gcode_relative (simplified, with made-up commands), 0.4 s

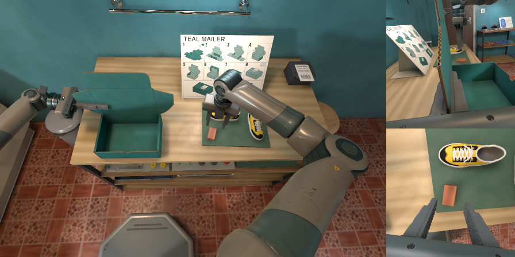R 576 -362 111, 0 0 -100, -28 -96 0, 56. L 645 93 152, -1 -99 -14, -100 0 5, 2. Base. Camera 190 -222 830, 45 -5 -89, -3 -100 4

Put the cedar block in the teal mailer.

T1 G91 G1 X-1.3 Y0.8 Z-68.8 A0.1 B0.0 C0.5 S55.8
T2 G91 G1 X0.0 Y0.0 Z0.0 A0.0 B0.0 C0.0 S0.0
